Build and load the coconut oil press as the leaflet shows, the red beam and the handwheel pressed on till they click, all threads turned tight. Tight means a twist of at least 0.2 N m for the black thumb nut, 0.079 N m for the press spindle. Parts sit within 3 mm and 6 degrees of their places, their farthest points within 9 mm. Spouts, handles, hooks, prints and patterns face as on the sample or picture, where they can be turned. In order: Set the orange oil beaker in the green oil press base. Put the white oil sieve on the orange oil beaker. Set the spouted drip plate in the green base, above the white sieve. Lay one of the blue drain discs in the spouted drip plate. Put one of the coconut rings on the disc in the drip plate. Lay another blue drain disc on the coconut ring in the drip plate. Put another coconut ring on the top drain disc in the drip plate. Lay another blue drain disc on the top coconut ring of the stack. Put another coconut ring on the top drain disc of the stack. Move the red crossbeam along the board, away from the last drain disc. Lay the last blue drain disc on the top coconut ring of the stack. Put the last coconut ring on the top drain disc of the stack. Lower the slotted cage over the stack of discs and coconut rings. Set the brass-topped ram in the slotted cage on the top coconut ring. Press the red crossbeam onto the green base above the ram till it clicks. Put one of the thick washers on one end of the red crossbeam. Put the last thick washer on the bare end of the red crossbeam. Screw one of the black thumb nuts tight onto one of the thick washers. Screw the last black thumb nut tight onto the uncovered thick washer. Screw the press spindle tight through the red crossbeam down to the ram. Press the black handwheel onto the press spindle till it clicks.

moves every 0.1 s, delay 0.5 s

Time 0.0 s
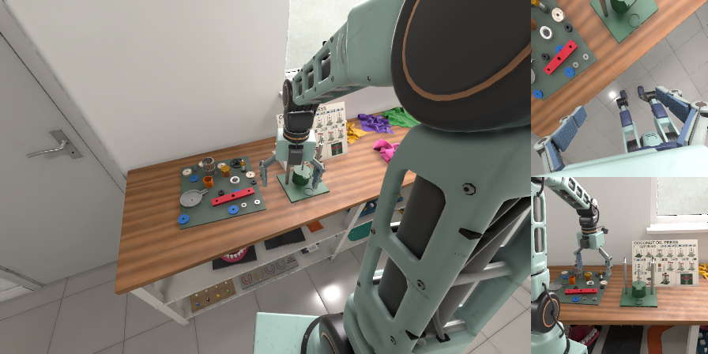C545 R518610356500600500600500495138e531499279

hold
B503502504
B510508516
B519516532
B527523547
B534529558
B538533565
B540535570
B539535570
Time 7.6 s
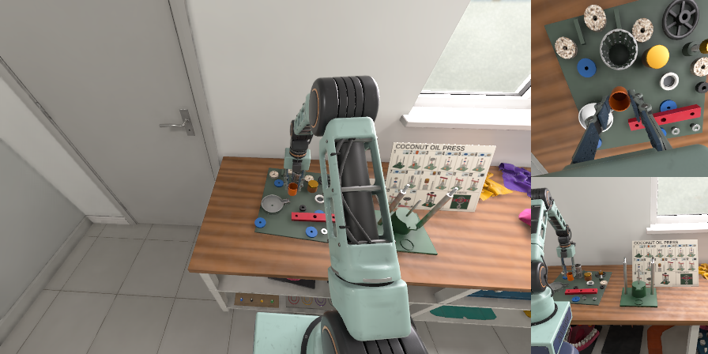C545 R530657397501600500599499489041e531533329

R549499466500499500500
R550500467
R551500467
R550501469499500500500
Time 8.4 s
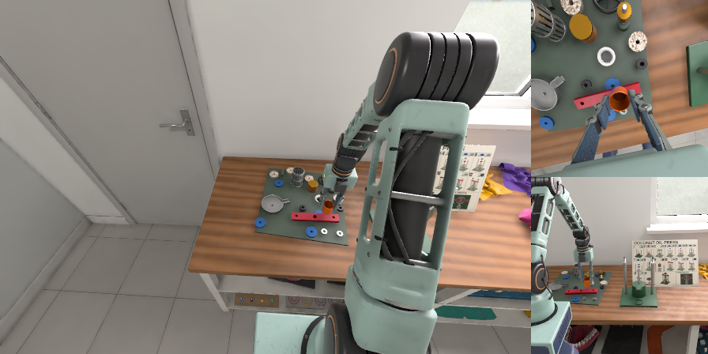C545 R567654368500600501600500490041e549517312

R554505474
R553505475
R554506476
R553507480
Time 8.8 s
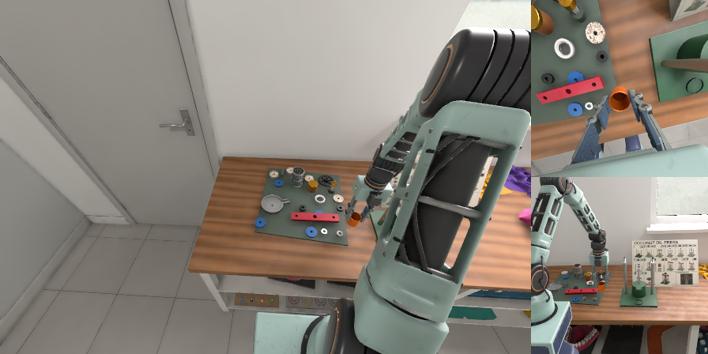C545 R590655355500600500600500491041e562517307

R549508484
R540508490501499499500
R531508497
R519507503
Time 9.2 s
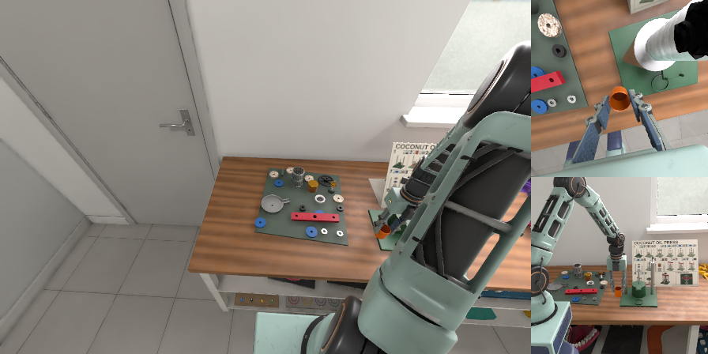C545 R613657344499600499600501491041e575520303

R509505507
R503502505
hold
hold
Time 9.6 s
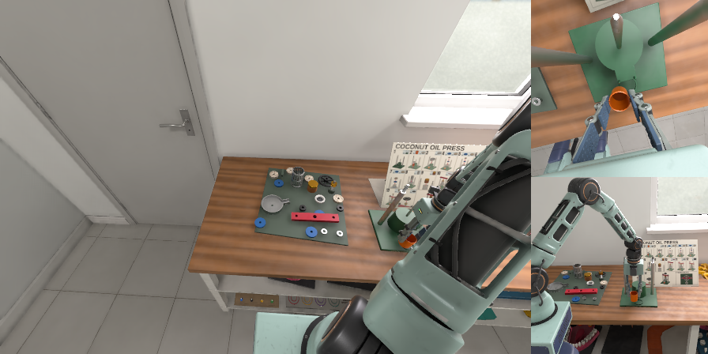C545 R631661339499600500600501492041e585526301

hold
hold
hold
hold
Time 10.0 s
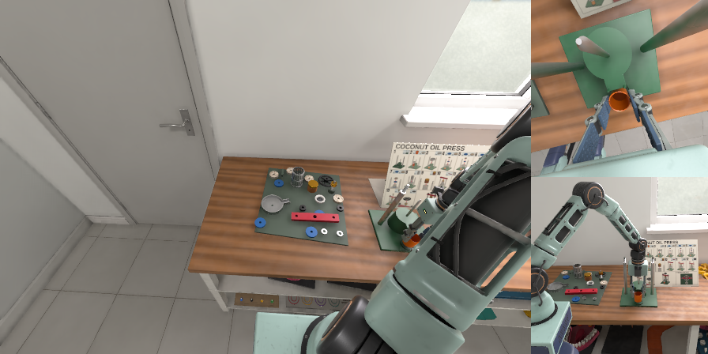C545 R634662341500600500600500492041e587528302

R501501501
R502502501500500499500
R502505501
R500507500
R500509500
R500508500
R500505500
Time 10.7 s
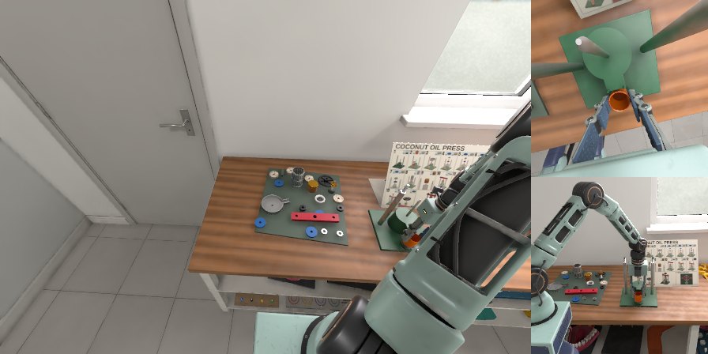C545 R634662341501600500600499492041e587529302

hold
hold
R500501500500500500511
hold
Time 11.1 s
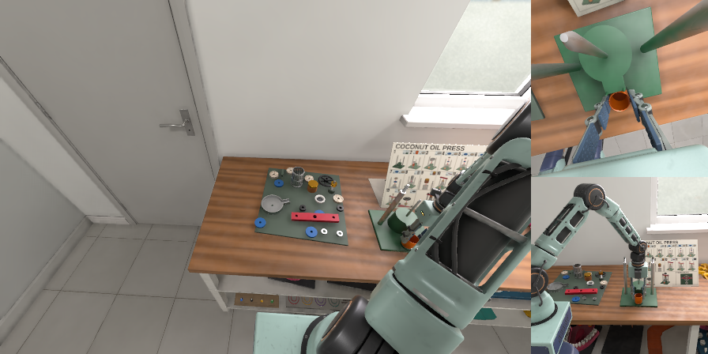C545 R634666341501600500600499492041e588531303

hold
hold
hold
R500500500
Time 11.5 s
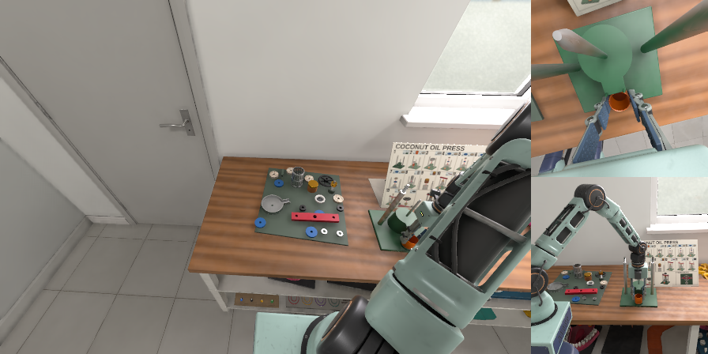C545 R634666341501600500600499492041e588531303

R500497500
R500492500
R499487495
R498484486
R495482481
R490481481
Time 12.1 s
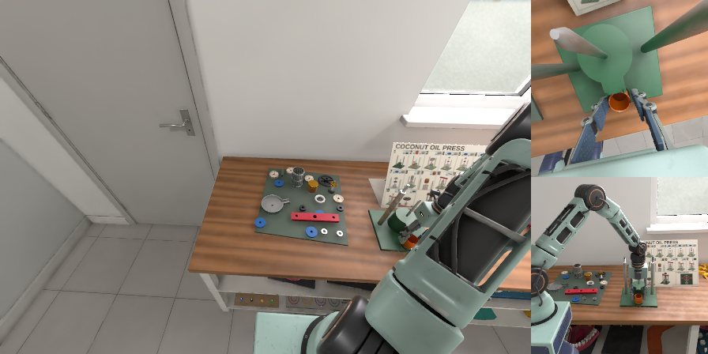C545 R634666341501600500600499492052e588530303

R482481488
R474483498
R466488511499500500506
R458492523
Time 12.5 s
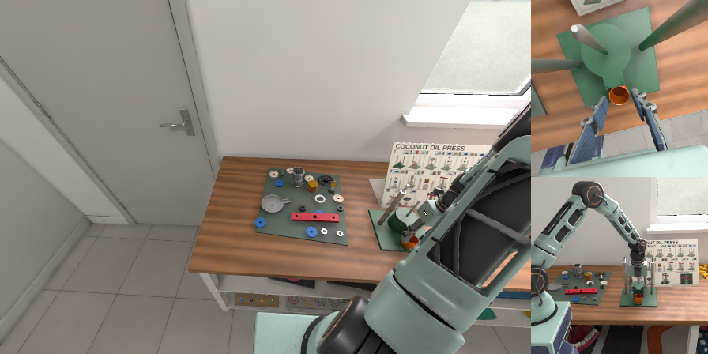C545 R634660337501600500600499492052e585525299

R453495532
R454498536
R456501539500499501500
R456504541
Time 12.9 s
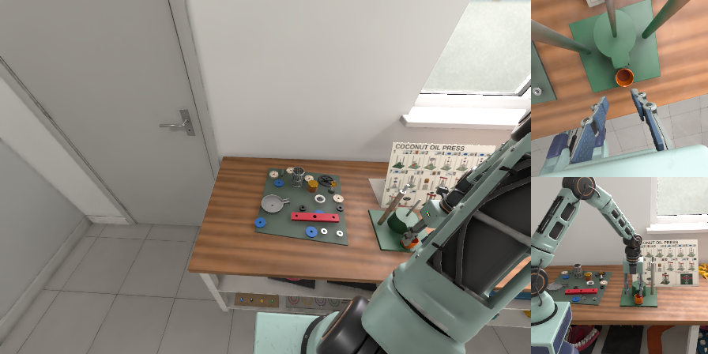C545 R625653334502600501600499492052e577517296

R456506543500499501500
R457507543
R459507544
R460508543
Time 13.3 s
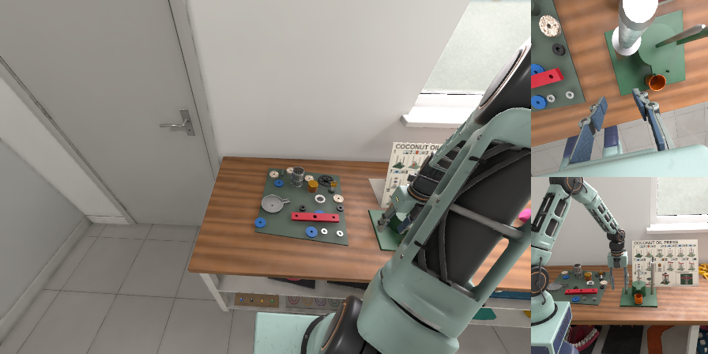C545 R605651348502600500600498492058e566516303

R460510544
R461512544
R466512539
R472512532
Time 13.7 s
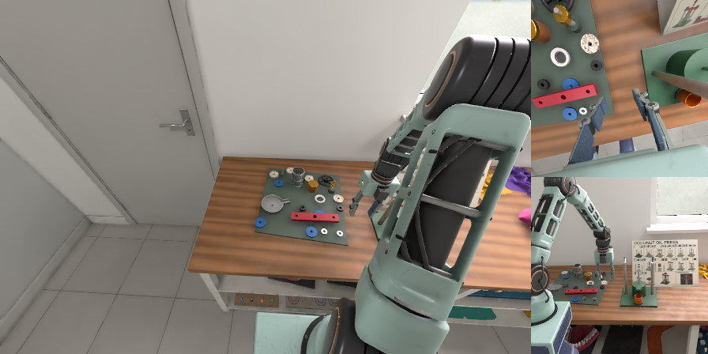C545 R586653366501600499600499493058e558520313

R481510523
R489509514
R494506507501499501500
hold
